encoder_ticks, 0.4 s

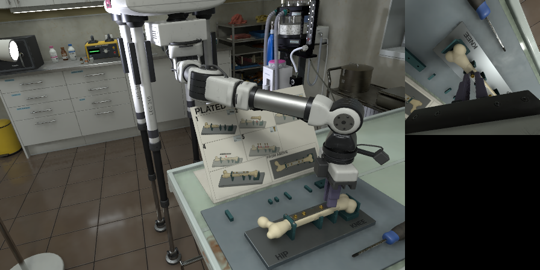R joints 19 95 -100 54 -80 85 -27, 909 82 91, 0 -1 -100, 87 -49 0, 13. Torso joints 672. Base. Camera 1256 -398 552, -82 35 -45, 43 90 -7
2268,3129,906,2660,1136,3013,1740,13,672,0,0,2048

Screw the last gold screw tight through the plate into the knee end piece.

2269,3118,926,2658,1118,3024,1171,13,672,0,0,2048
